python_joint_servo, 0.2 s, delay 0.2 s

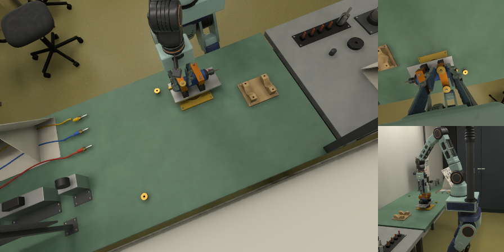R joints 7 17 -16 118 7 46 153, 409 -147 148, 0 0 -100, 0 -100 0, 34. Torso joints 389. Base. Camera 832 -214 789, -37 4 -93, 36 93 -11
arm.servo_j([0.118, 0.294, -0.287, 2.066, 0.113, 0.795, 2.668])
arm.gripper.move(0.034)
torso.move(0.389)
base.move(0.000, 0.000, 0.000)

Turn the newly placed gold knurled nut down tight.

arm.servo_j([0.250, 0.285, -0.136, 2.067, 0.053, 0.790, 1.819])
